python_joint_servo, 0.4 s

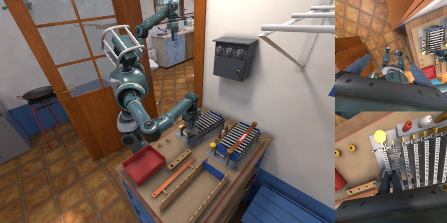R joints 69 74 -65 115 -93 97 104, 391 -347 1023, 0 0 -100, 90 44 0, 8. L joints 160 9 -135 54 -23 115 -148, 396 131 1448, 0 0 -100, 0 -100 0, 110. Torso joints 450. Base. Camera 193 -1086 1683, 7 82 -57, 99 -14 -9
right.servo_j([1.211, 1.288, -1.137, 2.011, -1.627, 1.695, 1.815])
right.gripper.move(0.008)
left.servo_j([2.793, 0.159, -2.352, 0.949, -0.394, 2.015, -2.582])
left.gripper.move(0.110)
torso.move(0.450)
base.move(0.000, 0.000, 0.000)

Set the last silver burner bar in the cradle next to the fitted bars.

right.servo_j([1.180, 1.290, -1.153, 2.011, -1.654, 1.655, 1.814])
right.gripper.move(0.000)
